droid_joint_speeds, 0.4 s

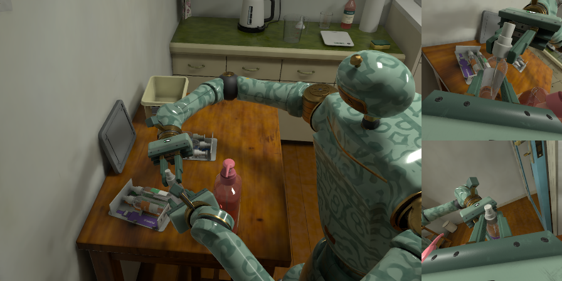R joints 96 52 -77 96 -43 49 -63, 599 -96 979, 15 97 -22, 93 -21 -31, 24. L joints 84 23 -64 96 -107 52 -18, 583 -85 917, 18 -89 -43, -93 -29 22, 36. Torso joints 165. Base. Camera 687 585 1618, -21 -77 -60, -97 25 1

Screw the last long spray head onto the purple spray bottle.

[0.07, 0.04, -0.11, 0.06, 0.05, -0.14, 0.07, 0.81, 0.00, 0.01, -0.02, 0.04, -0.11, -0.03, 0.13, 0.71, 0.003, 0.000, 0.000, 0.000]
